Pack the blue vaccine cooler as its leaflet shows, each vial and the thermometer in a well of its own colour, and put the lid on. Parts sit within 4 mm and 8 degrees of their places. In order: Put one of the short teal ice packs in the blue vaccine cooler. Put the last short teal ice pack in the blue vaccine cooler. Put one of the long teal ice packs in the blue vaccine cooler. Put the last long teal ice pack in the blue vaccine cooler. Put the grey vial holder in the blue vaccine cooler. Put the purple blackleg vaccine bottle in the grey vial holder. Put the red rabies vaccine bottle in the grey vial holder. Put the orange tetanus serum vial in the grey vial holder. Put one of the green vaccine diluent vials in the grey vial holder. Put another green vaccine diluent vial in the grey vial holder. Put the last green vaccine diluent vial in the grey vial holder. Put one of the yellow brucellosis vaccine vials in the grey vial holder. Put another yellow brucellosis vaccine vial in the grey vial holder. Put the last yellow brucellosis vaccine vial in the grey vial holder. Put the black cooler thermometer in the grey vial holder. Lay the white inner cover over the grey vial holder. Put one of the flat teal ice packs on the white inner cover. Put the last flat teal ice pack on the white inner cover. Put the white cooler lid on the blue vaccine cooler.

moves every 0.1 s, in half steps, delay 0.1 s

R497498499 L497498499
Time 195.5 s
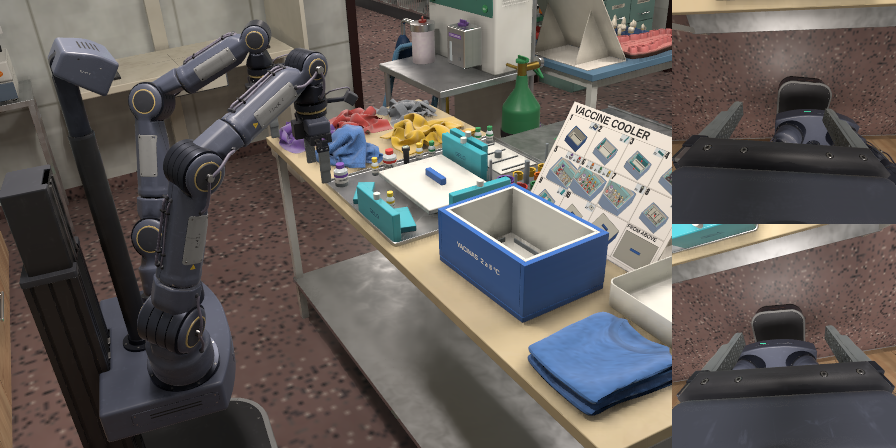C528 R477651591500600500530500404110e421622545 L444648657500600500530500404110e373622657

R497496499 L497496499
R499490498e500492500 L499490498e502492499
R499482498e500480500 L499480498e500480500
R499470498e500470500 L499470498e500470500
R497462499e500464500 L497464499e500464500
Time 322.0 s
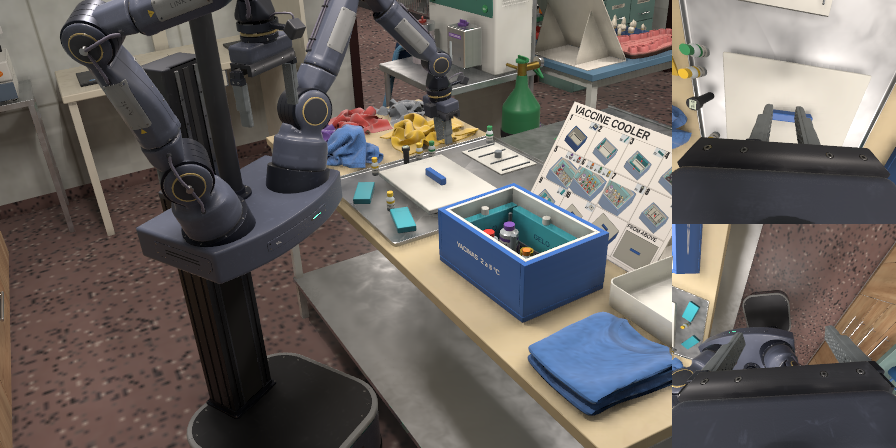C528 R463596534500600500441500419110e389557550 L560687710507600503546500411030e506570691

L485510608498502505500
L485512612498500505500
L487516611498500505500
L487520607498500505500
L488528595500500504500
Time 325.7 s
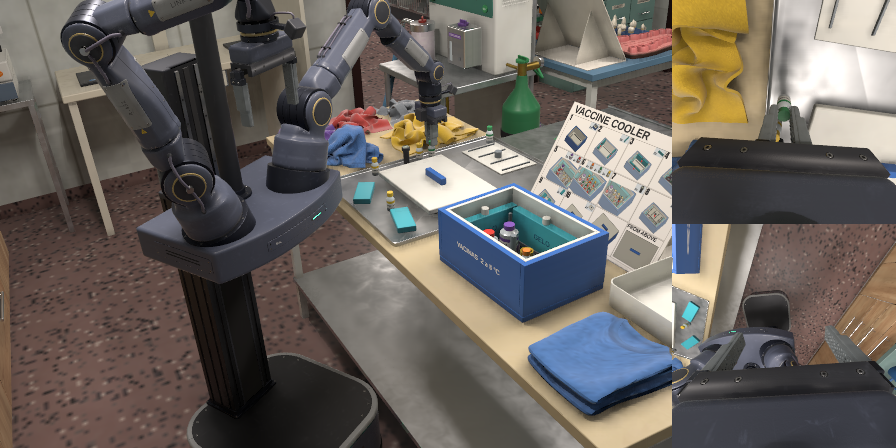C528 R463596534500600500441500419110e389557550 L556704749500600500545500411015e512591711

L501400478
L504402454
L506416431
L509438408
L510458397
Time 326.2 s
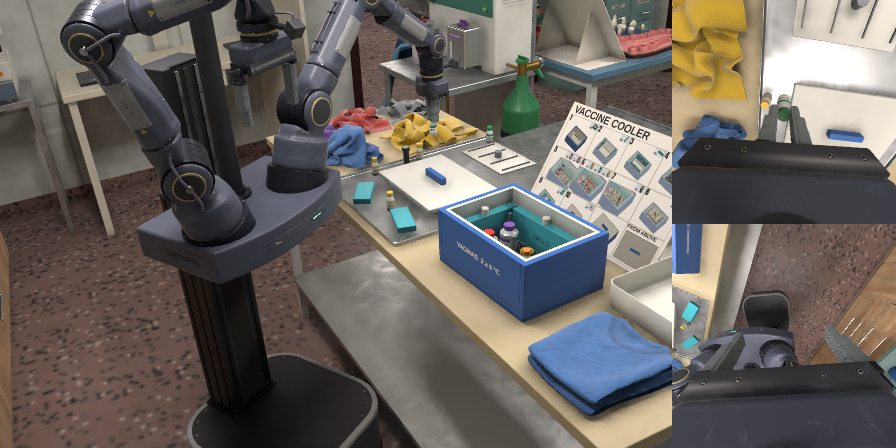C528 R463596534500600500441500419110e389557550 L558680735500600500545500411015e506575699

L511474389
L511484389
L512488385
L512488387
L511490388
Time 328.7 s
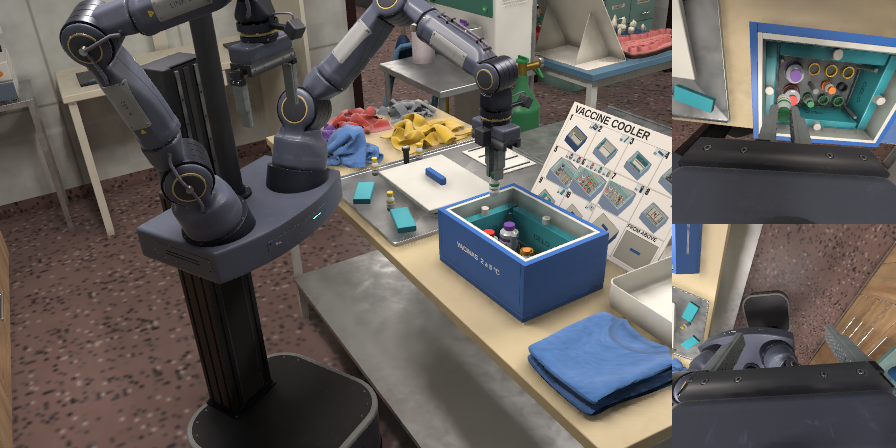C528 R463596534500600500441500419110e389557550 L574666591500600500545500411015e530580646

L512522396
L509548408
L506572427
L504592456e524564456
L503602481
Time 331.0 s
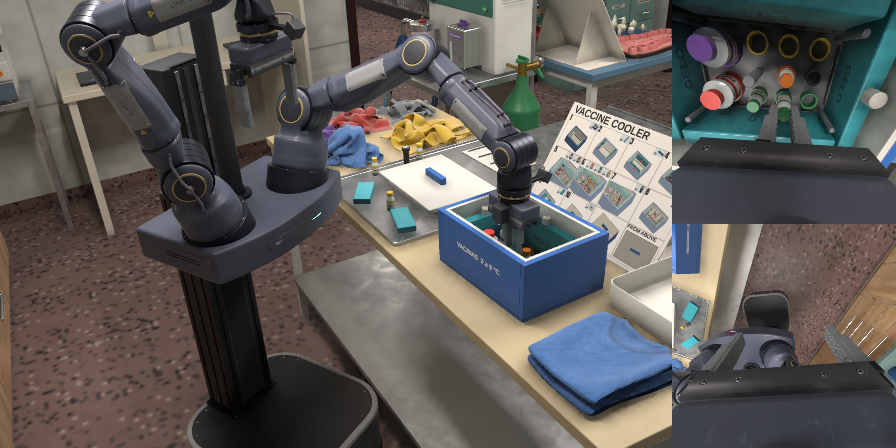C528 R463596534500600500441500419110e389557550 L577699566500600500545500411015e539604625

L498518501
L498518501
hold
hold
hold
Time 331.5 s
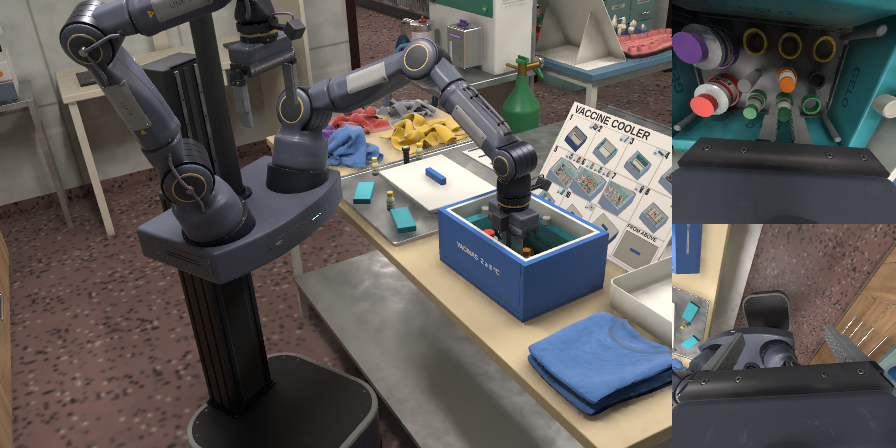C528 R463596534500600500441500419110e389557550 L577702566500600500545500411015e540606624

L498500501500500500514
L498500501500500500511
hold
hold
L499494503
L499478503
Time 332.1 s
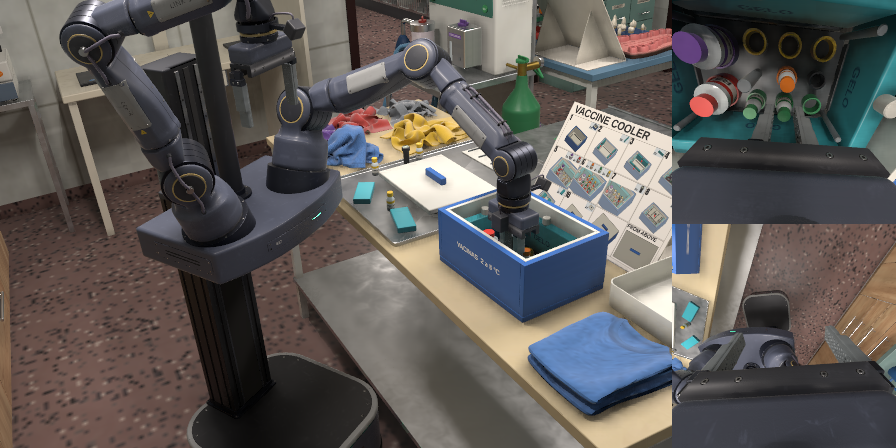C528 R463596534500600500441500419110e389557550 L577701566500600500545500411026e540606624

L498458501
L497440499
L498426501
L499414503e490466516
L499406503
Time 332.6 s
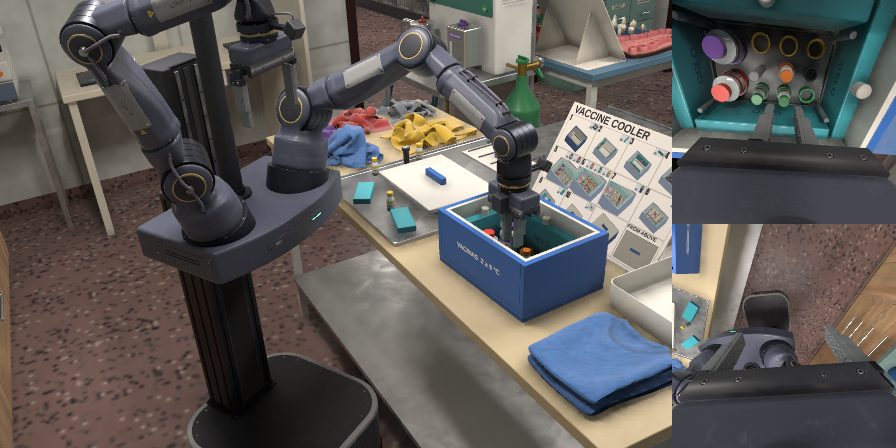C528 R463596534500600500441500419110e389557550 L577686566500600500545500411026e537598627

L499420503
L498444501
L498470501
hold
hold
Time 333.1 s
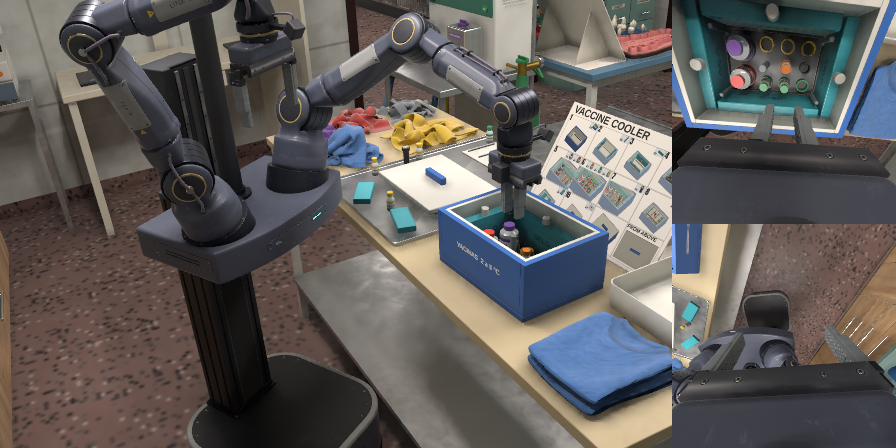C528 R463596534500600500441500419110e389557550 L577674566500600500545500411026e535593629

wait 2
B499501500
B492505500
B479512500
B466519500
B456525500
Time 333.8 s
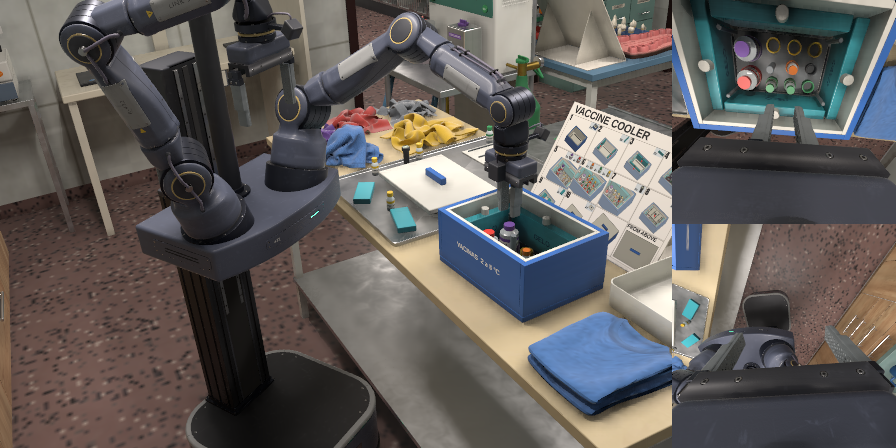C528 R460596541500600500441500419110e385557558 L573674573500600500545500411026e531592637

B453526500
B457524500
B466519500
L502502495 B481511500
hold
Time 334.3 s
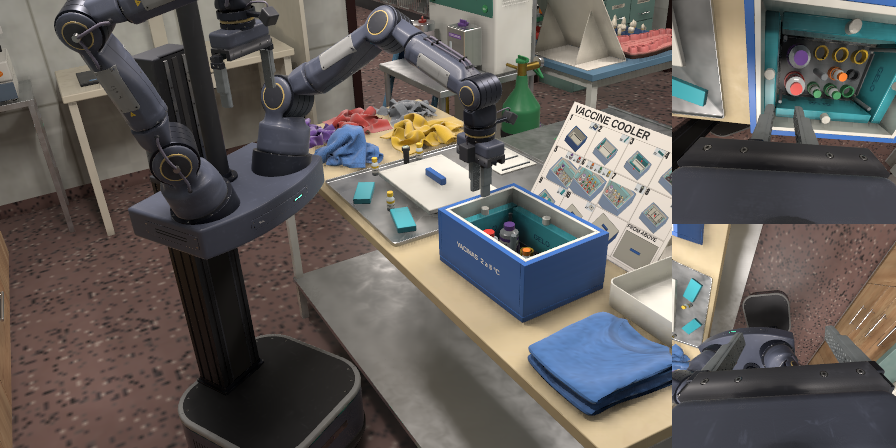C528 R450596563500600500441500419110e376557578 L564674595500600499545499411026e522593656

hold
hold
hold
hold
hold
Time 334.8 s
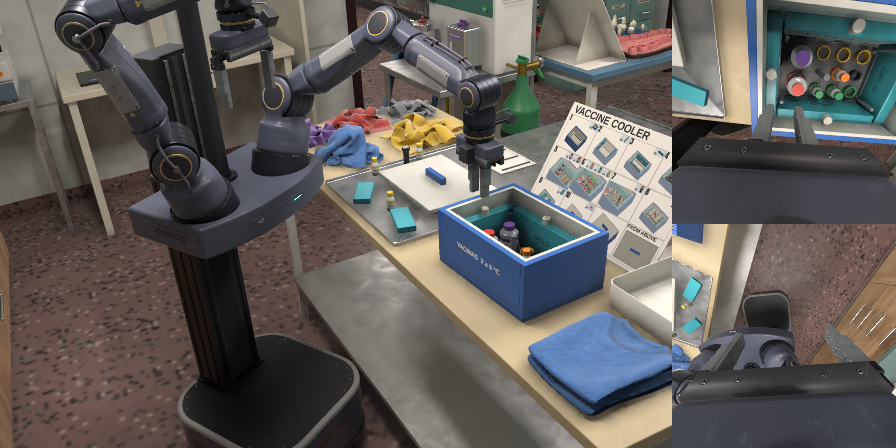C528 R450596562500600500441500419110e376557578 L564674594500600500545500411026e522593656

hold
hold
L501478517
L506460537501502497500
L513462569500506496500
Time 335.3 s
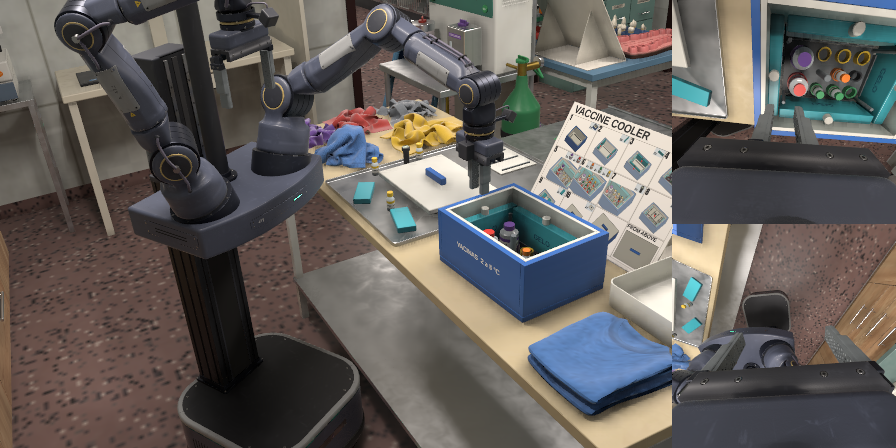C528 R450596562500600500441500419110e376557578 L565669598501600500544500410026e521590659

L520478594502510495500
L525494609503510497500
L524504612505508496500
L523510610504508494500
L523510610502510495500e492484570
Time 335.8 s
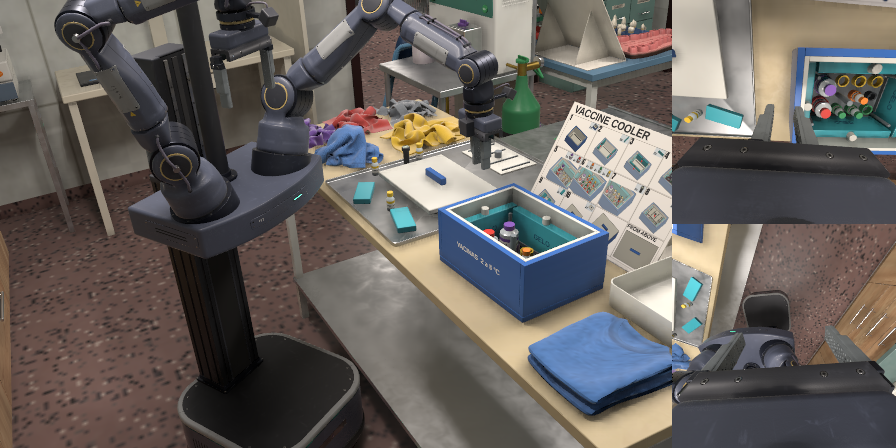C528 R450596562500600500441500419110e376557578 L572669626506600502536500407026e519582676

L523512610502510495500e491488568
L523512608502510495500e490488560
L522512611504508494500e486488557
L523512608502508495500
L523514608502510495500
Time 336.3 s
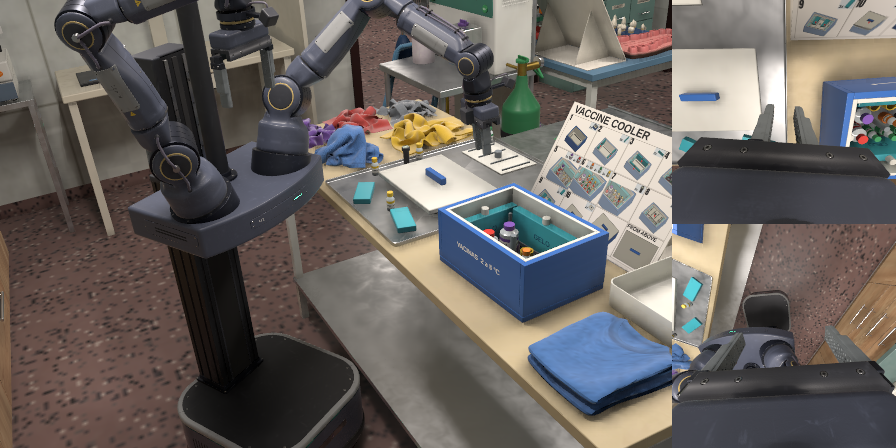C528 R450596562500600500441500419110e376557578 L578672652511599503529500404026e516579693

L523512610501510493503
L523512608503508492500
L524510607501508493500
L524512606502510495500
L523512610502510495500
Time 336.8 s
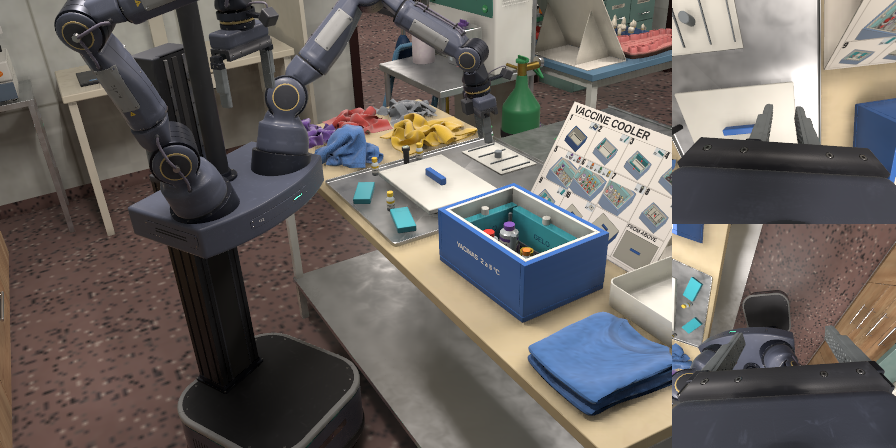C528 R450596562500600500441500419110e376557578 L585676680516599503521500402029e513578705

L523512608501508493500
L523512610501508493500e494518549
L522512606501510493500
L523512608501510493500
L523510604501508493500
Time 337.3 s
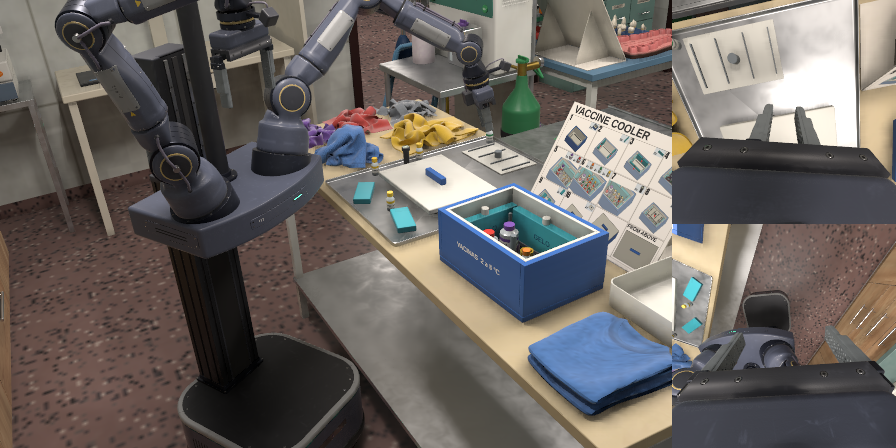C528 R450596562500600500441500419110e376557578 L592680708522597502512500401029e511583716

L522512606501508493500
L523512608501510493500
L523512608501510493500
L523512608501508493500
L522512606501508493500
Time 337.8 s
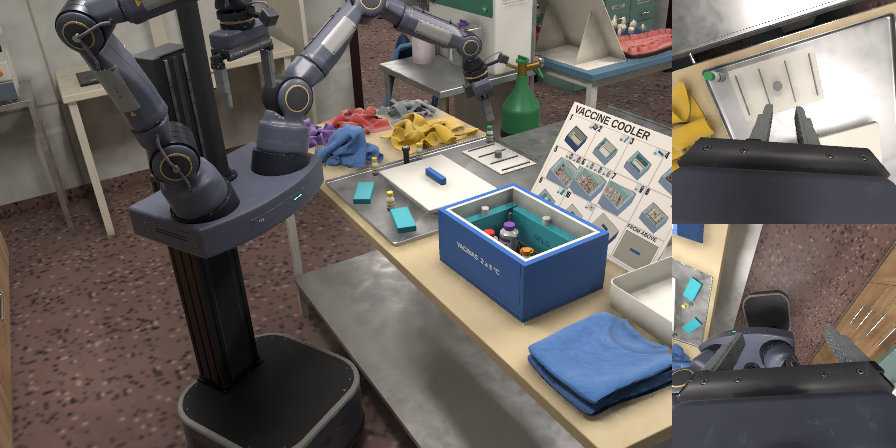C528 R450596562500600500441500419110e376557578 L598683736528596501504500400029e512593728

L523512604501510493500e504562547
L521516605501510493500
L521526605499508494500
L522536598499508494500
L514546570500506496500
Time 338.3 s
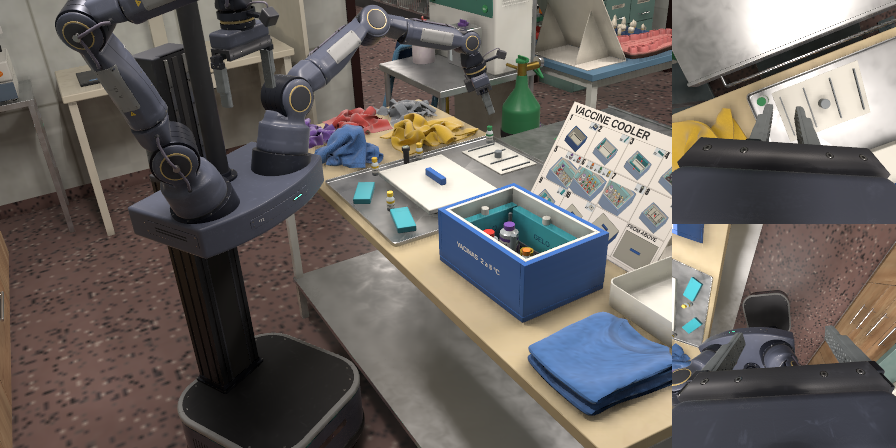C528 R451596562500600500441500419110e376557578 L605691765533594498495499400029e515613738

L508546542
L504526518503502497500
L501508506
hold
L497498499500498500500
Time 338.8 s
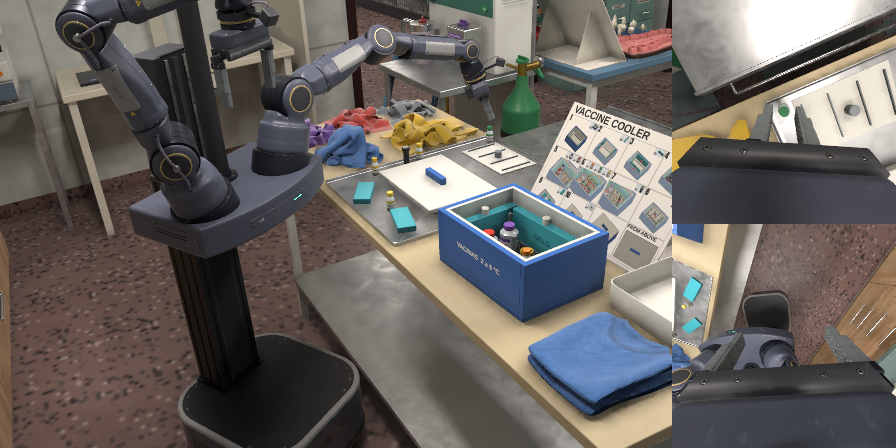C528 R450596562500600500441500419110e376557578 L606696769534594498494500400029e517622738

L497498499
hold
L497500499
L497520497
L494542496
L495546498
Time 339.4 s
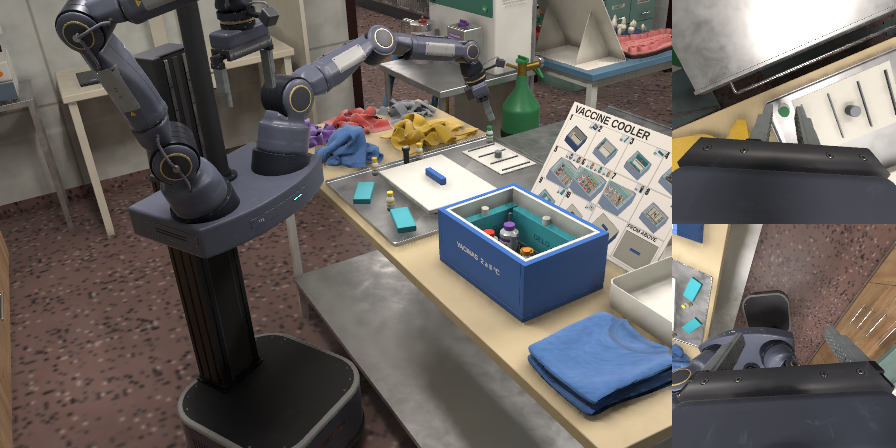C528 R450596562500600500441500419110e376557578 L606700769534594498494500400029e517624739

L497534499
L497516499
L497504499
hold
L497498499500500500471
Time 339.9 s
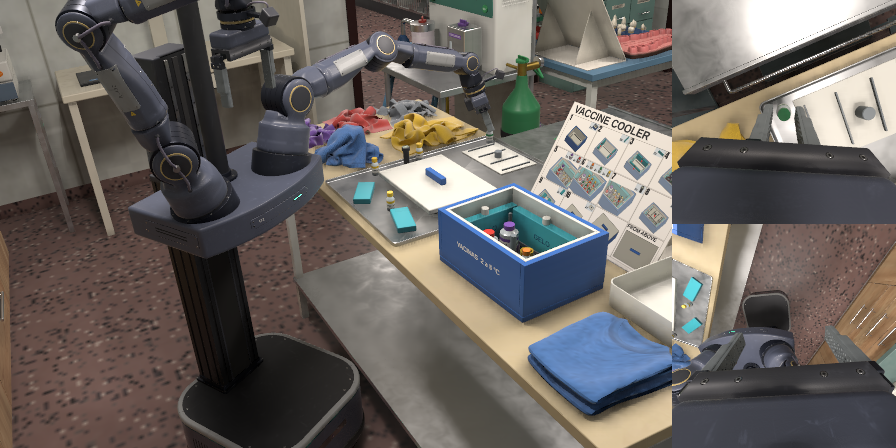C528 R450596562500600500441500419110e376557578 L606706769534594498494500400029e518627739

hold
hold
hold
hold
hold
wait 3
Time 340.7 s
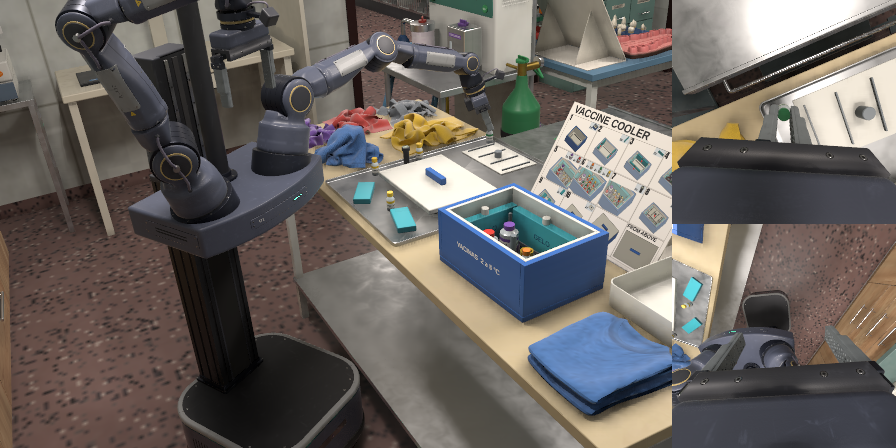C528 R451596562500600500441500419110e376557578 L606706769534594498494500400015e518627738

hold
L497496499
hold
L496496500
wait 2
L498474496
L497448493500504500500
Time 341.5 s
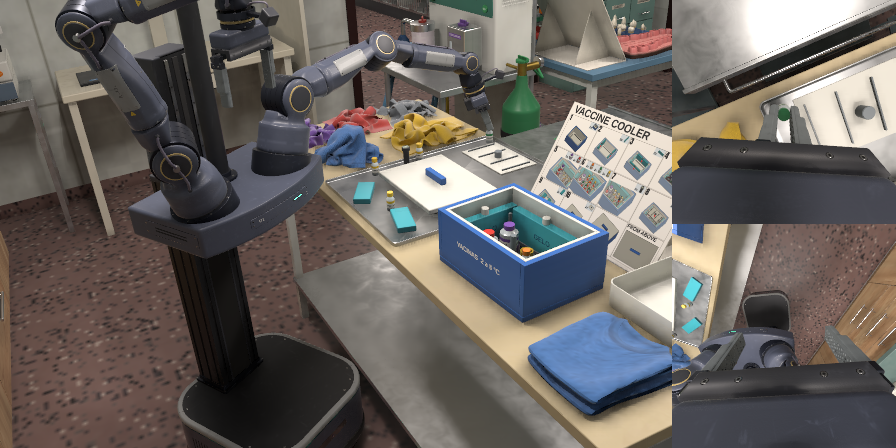C528 R451596562500600500441500419110e376557578 L606703768534594498494500400015e517625739

L494422476500514500500
L491418456500524500500
L490432439500532500500
L487452431500536500500
L486470430498538501500e482470504
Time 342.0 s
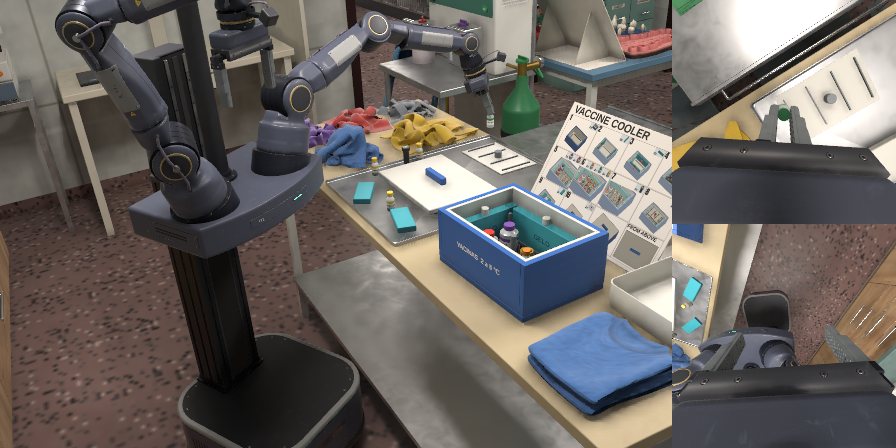C528 R450596562500600500441500419110e376557578 L604688757533594491473501404015e513610738

L487476431498538501500
L488478429500538500500
L487478427499538498500
L487478427500538500500
L486480430498536501500
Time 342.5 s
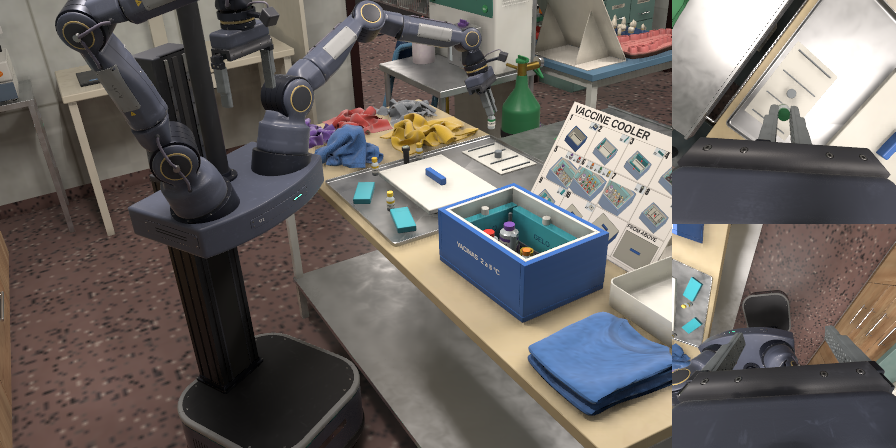C528 R450596562500600500441500419110e376557578 L601683738528594481442500419015e511604738

L488480429498536501500
L486480430500538500500
L485478432500538500500
L484478430500538500500
L486480430500538500500
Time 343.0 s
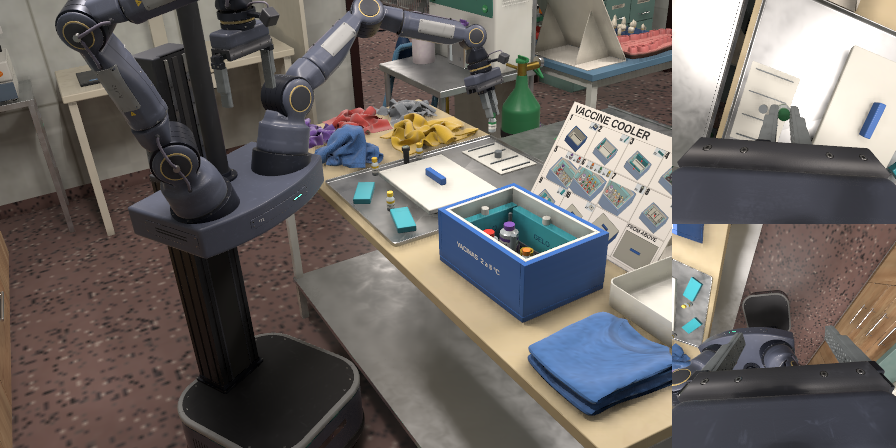C528 R451596562500600500441500419110e376557578 L598678720519594472418500442015e511600735

L485478428500538500500
L484478430500536500500
L484478430498538501500
L486480430498538501500
L485482432500536500500e513502485
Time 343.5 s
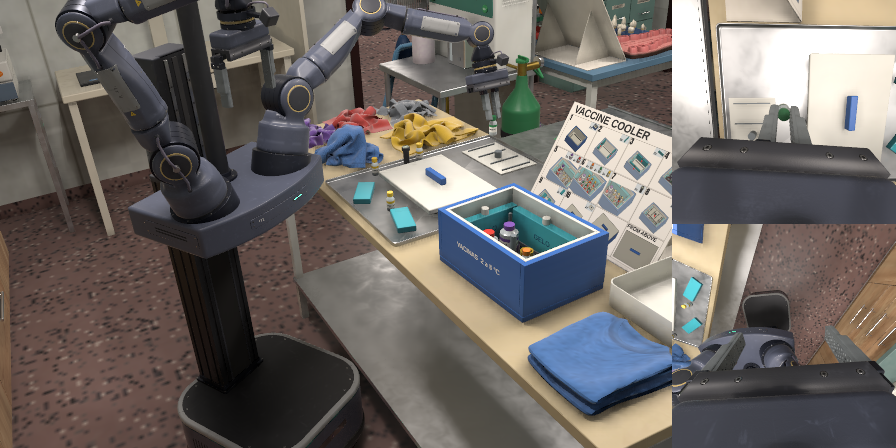C528 R451596562500600500441500419110e376557578 L595673702509594467404499473015e514598730

L484480430499538498500e513502485
L485478432499538498500e516502482
L485478432500538500500
L485480432500536500500
L484480430500538500500
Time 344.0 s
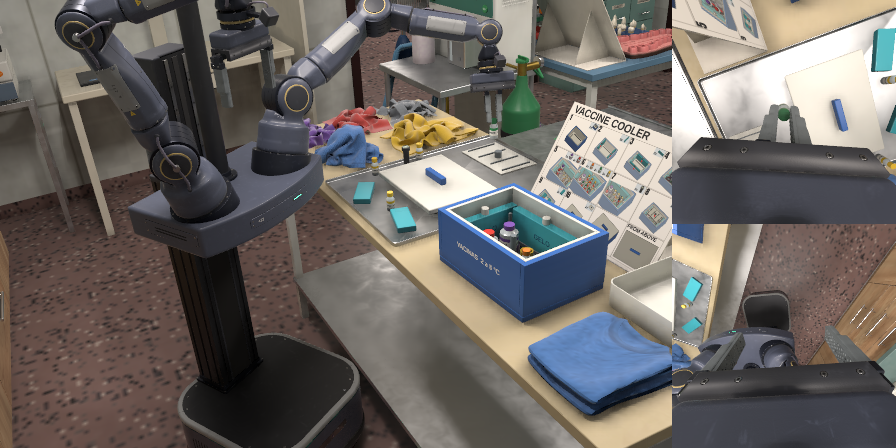C528 R451596562500600500441500419110e376557578 L591668684498594466400500507015e518599725

L485480432500538500500
L486478434500538500500
L486480434500536500500
L485480432500536500500
L485480432500536500500
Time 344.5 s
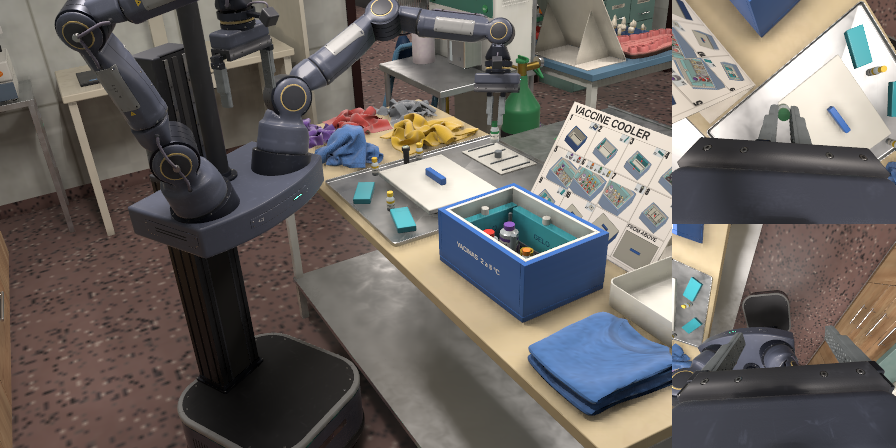C528 R450596562500600500441500419110e376557578 L588664667486594469408500540015e524600715

L484480435500538500500
L486482436500538500500
L486488434500538500500
L486496436500536500500
L488508448500528500500
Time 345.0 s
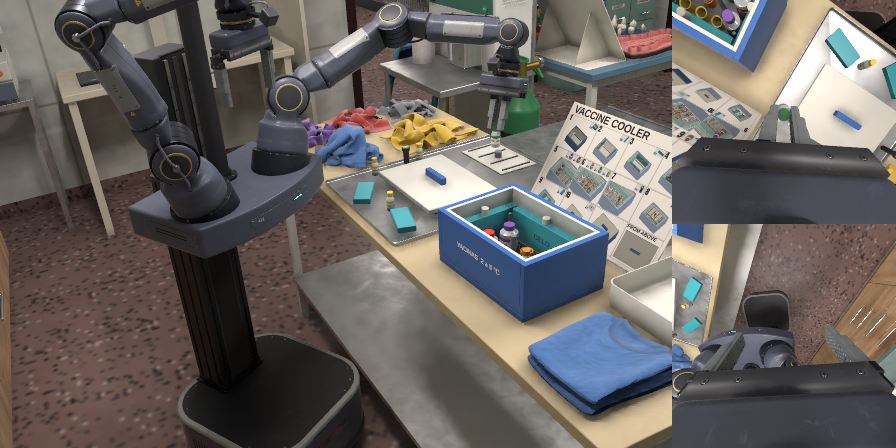C528 R450596562500600500441500419110e376557578 L585661650476594475427500569015e530603702

L491520467500520500500
L494516483
hold
hold
L496498502
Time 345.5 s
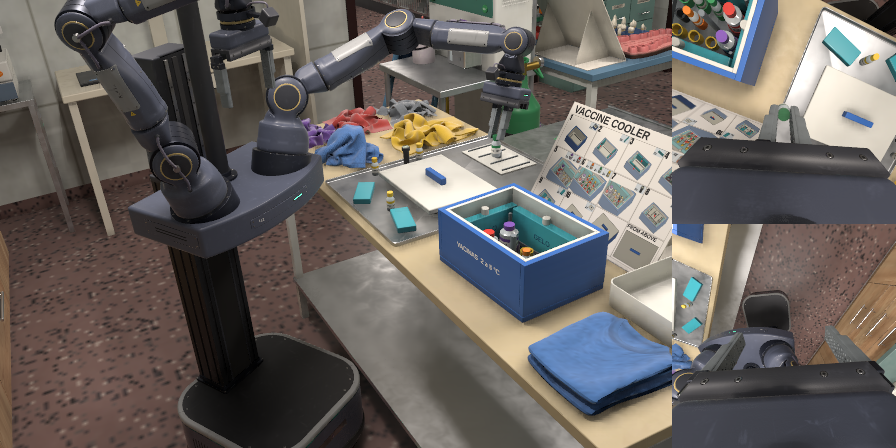C528 R450596562500600500441500419110e376557578 L584663645474594478434500575015e532605699

hold
B501499499
B506495494
B516487484
B527477472
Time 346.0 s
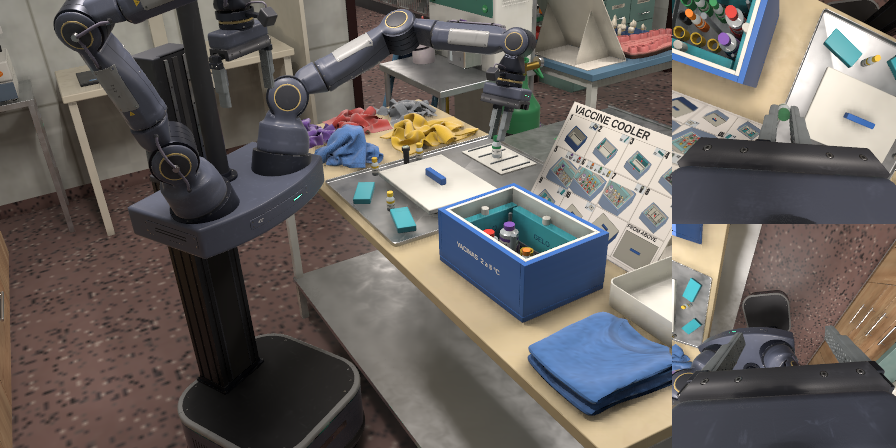C528 R449595557500600500439500421110e376557575 L585663636474594478436500577015e534605693

B536468462
B542461455
B544459453
L497498503 B544459452
B540464457
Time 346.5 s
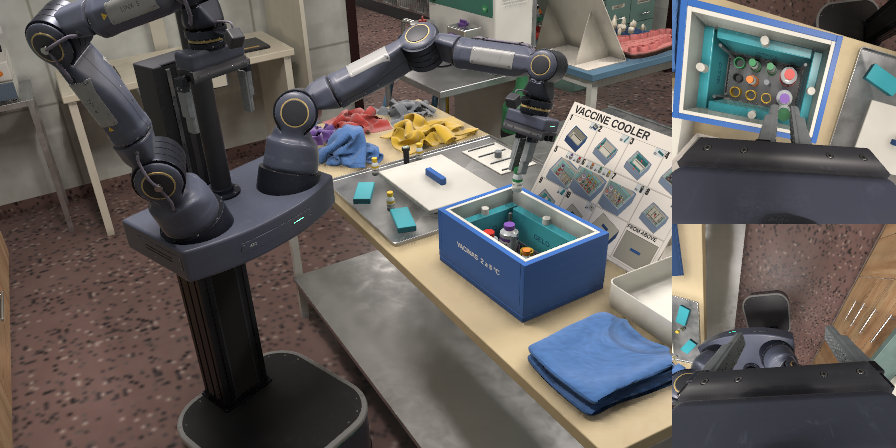C528 R439596524500600500428500431110e369557553 L585664583471594483448499585015e543605645

B533471465
B524479475
R498498505 B512490487
hold
hold
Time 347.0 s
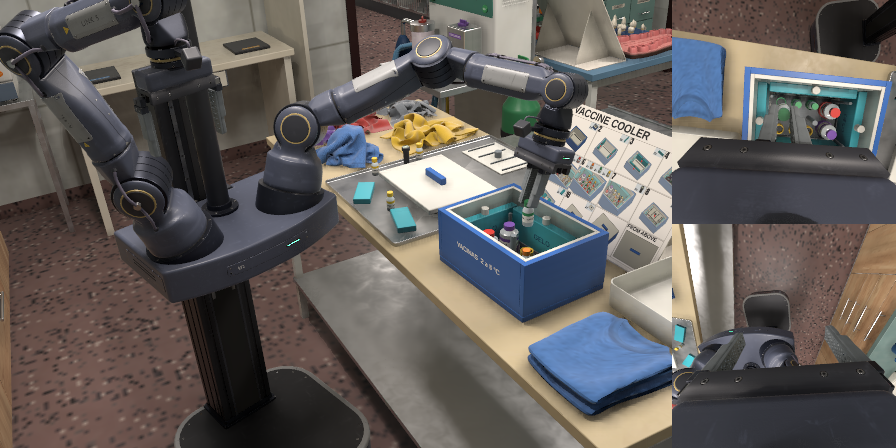C528 R432596510500600500423500436110e363557544 L582663557470594485454500589015e545604622

hold
hold
hold
hold
hold
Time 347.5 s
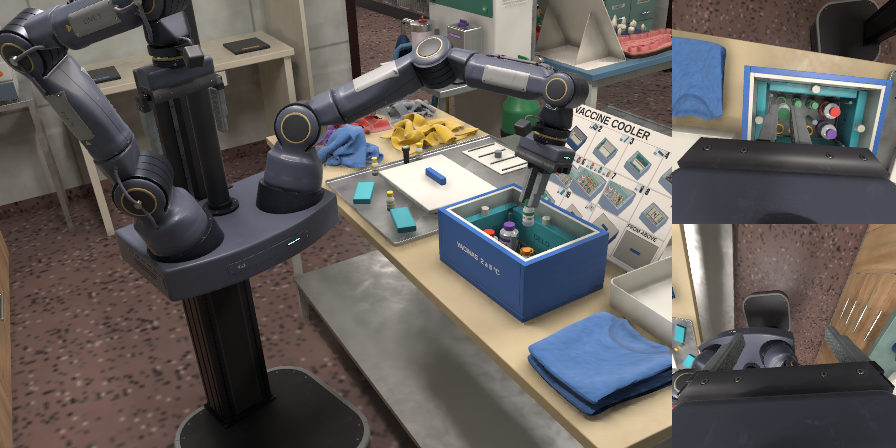C528 R432596510500600500423500437110e364557544 L582664556469594485454500589015e545605622

L498484501
L497478499
L497516497
L495570498
L496602500500502500500
